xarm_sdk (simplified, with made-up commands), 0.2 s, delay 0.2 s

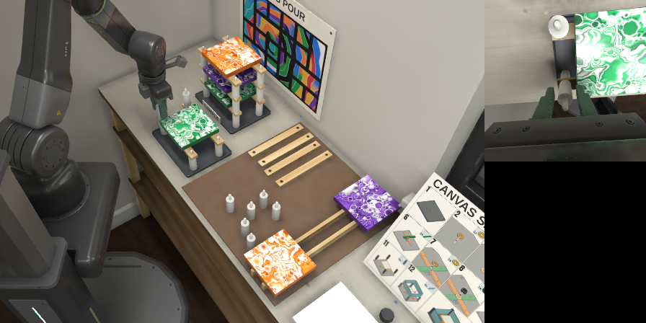R 384 -218 906, 0 0 -100, -81 -59 0, 35. Base. Camera -627 -461 1919, 63 0 -78, 0 -100 0
arm.set_servo_cartesian([383.6, -218.0, 906.5, -179.9, -0.1, -53.9])
arm.set_gripper_position(273)
base.move(0.0, 0.0, 0.0)

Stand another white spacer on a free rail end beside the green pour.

arm.set_servo_cartesian([382.1, -220.1, 953.0, -179.9, 0.0, -54.0])
base.move(-0.2, 0.1, 0.0)
